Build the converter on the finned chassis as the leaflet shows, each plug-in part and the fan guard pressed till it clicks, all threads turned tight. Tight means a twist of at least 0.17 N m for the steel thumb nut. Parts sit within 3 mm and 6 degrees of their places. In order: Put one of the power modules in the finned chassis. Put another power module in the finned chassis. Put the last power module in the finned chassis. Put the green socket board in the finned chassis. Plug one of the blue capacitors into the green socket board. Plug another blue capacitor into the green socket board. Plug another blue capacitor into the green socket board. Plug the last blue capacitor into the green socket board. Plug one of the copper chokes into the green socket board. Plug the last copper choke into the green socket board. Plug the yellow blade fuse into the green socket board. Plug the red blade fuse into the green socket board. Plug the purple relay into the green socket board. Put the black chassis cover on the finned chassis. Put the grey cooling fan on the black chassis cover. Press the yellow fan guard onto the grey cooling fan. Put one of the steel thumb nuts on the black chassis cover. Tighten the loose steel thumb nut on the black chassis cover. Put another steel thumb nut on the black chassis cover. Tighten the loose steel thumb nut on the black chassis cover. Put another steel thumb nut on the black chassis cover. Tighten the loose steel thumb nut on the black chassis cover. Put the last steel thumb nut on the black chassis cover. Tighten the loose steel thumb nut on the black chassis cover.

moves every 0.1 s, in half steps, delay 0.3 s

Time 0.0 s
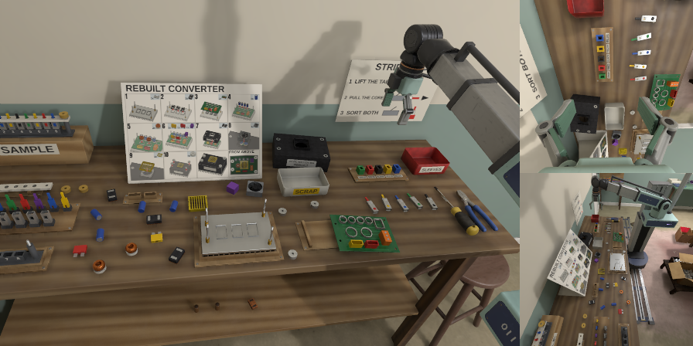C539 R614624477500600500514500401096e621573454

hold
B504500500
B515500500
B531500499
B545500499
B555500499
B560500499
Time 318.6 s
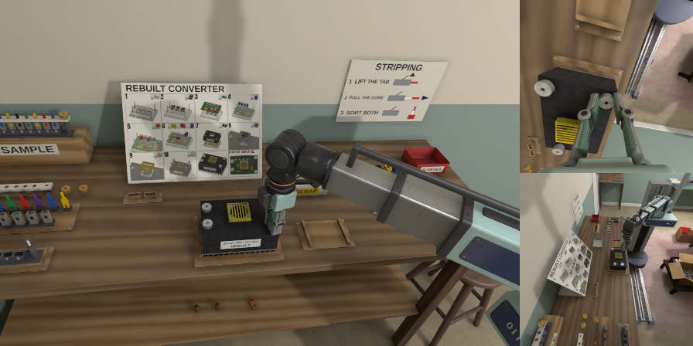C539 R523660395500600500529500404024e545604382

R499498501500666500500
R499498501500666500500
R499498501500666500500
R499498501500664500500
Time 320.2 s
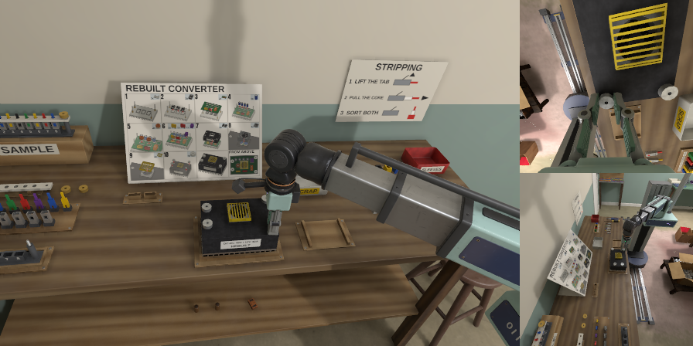C539 R523660395500600500499500600024e545604382

hold
hold
R500498500500500500510
R500498500500500500505
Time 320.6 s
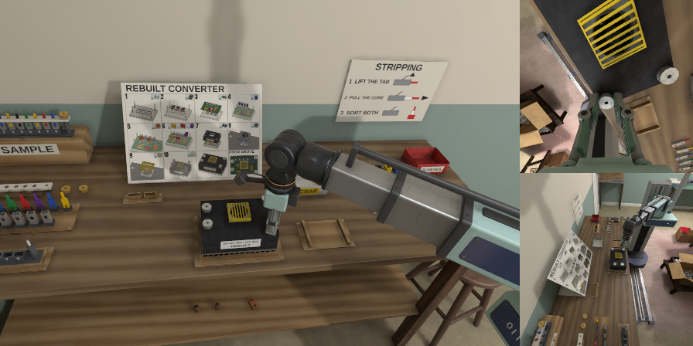C539 R523660395500600500529500596024e545604382

hold
hold
R500500500500492500500
R500500500500450500500
R500500500500402500500
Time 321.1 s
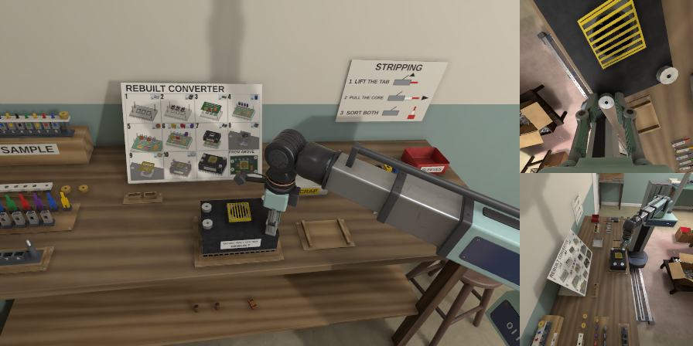C539 R523660395500600500529500596029e545604382

R500500500500364500500
R500500500500346500500
R500500500500340500500
R500500500500336500500
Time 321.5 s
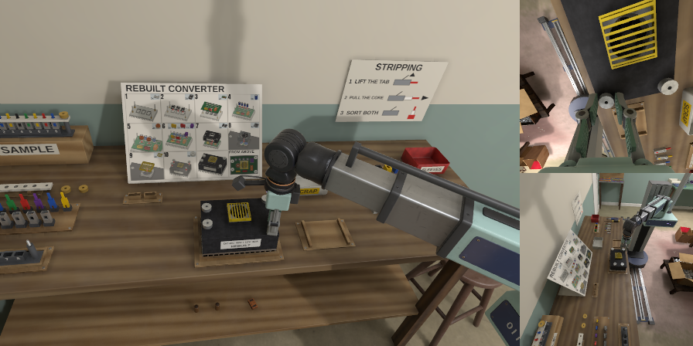C539 R523660395500600500500500600029e545604382

R500500500500336500500
R500500500500334500500
R500500500500334500500
R500500500500334500500
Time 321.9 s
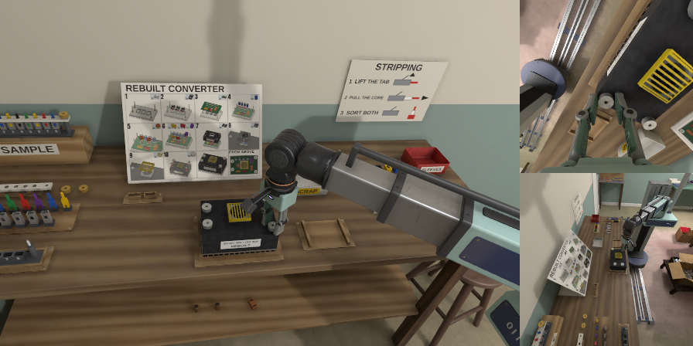C539 R523660395500600500424500565029e545604382

R500500500500336500500
R500500500500336500500
R500498500500336500500
R500498500500334500500
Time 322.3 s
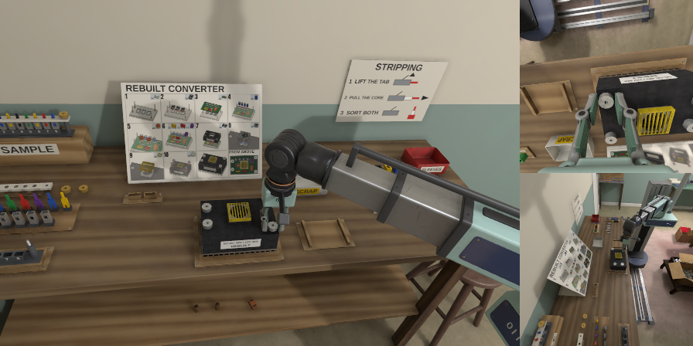C539 R523660395500600500402500482029e545604382

R500498500501334499500
R500500500501334499500
R500500500500336500500
R500500500500336500500
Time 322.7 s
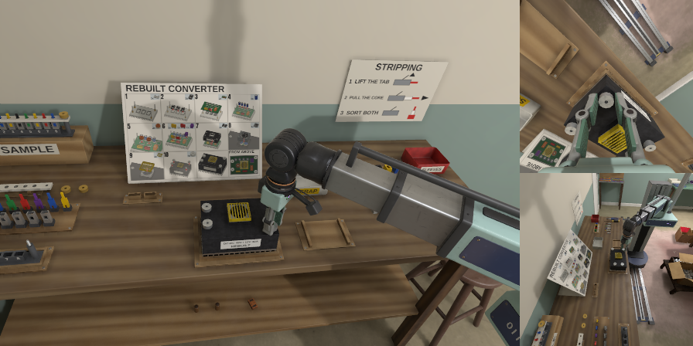C539 R523659395500600500451500413029e545604382

R500500500500336500500
R500500500500334500500
R500500500500334500500
R500500500500334500500
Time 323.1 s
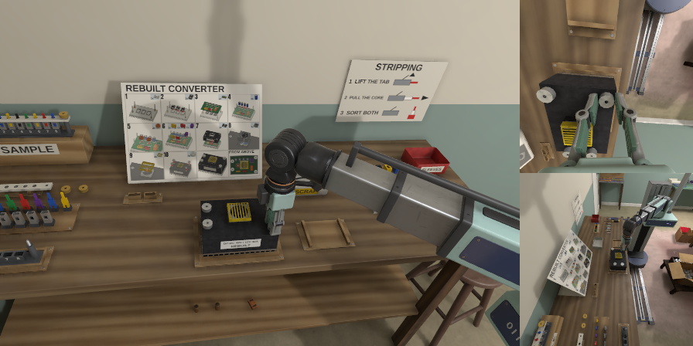C539 R523659395500600500526500403029e545604382

R500500500500336500500
R500500500500336500500
R500500500500336500500
R500500500500342500500
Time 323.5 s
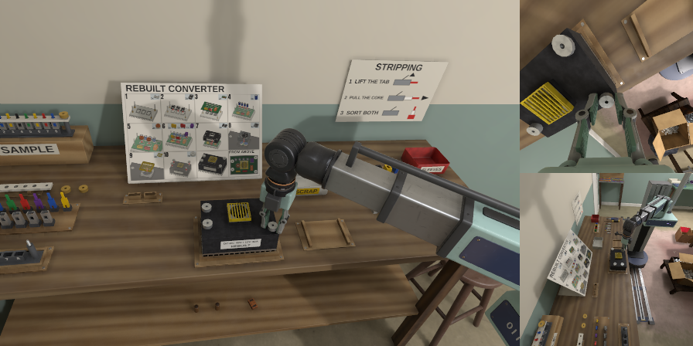C539 R523659395500600500595500470029e545604382

R500500500500384500500
R500500500500432500471
hold
hold
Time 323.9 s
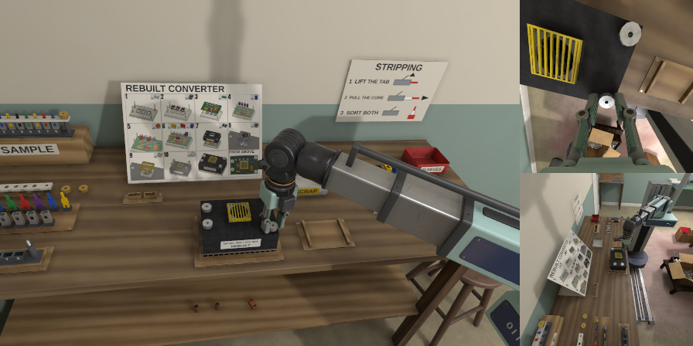C539 R523659395500600500590500544029e545604382

hold
hold
hold
R500500500500508500500
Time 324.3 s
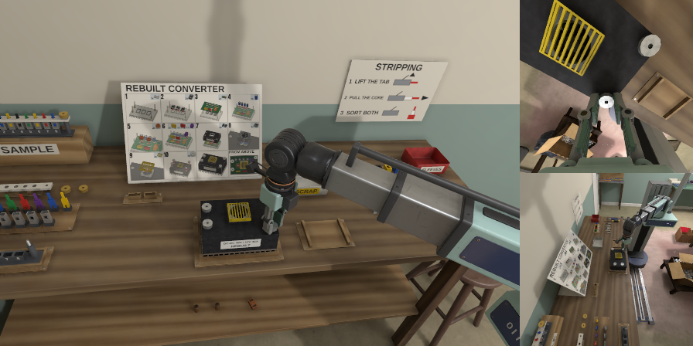C539 R523659395500600500573500569024e545604382

R500500500500548500500
R500500500500596500500
R500500500500636500500
R500500500500654500500
R500500500500662500500
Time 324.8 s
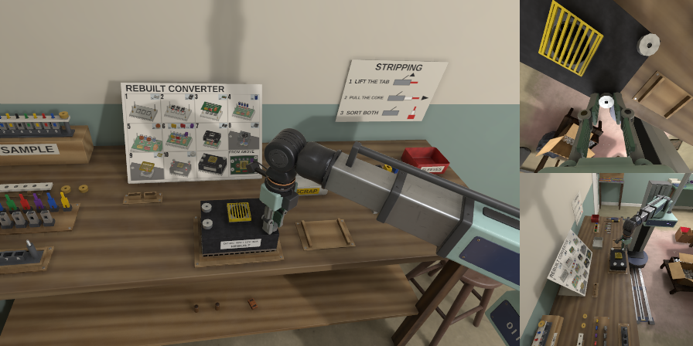C539 R523659395500600500576500564023e545604382

R500500500500664500500
R500500500500666500500
R500498500500666500500
R500498500500666500500
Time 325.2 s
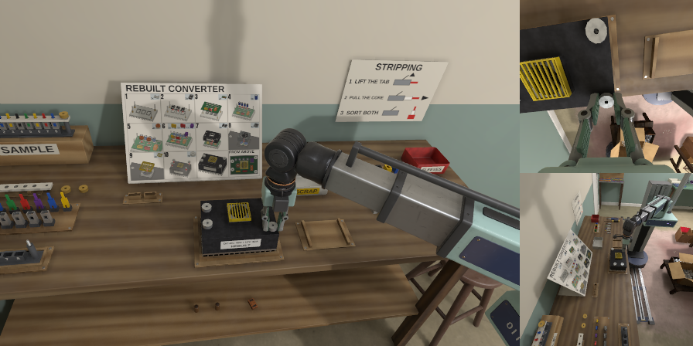C539 R523659395500600500600500494023e545604382

R500498500500664500500
R500498500500664500500
R500498500500664500500
R499498501500666500500
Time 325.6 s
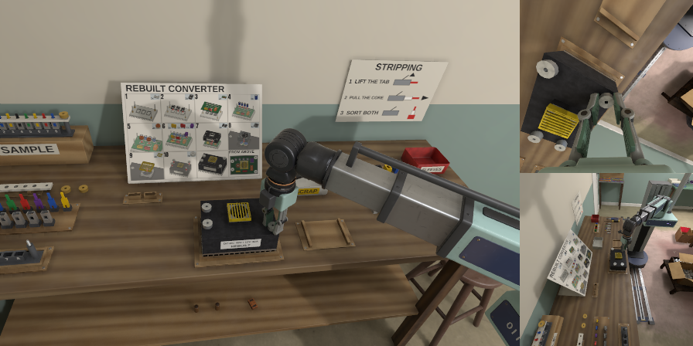C539 R523660395500600500567500426023e545604382

R499498501500666500500
R499498501500666500500
R499498501500666500500
R499498501500664500500
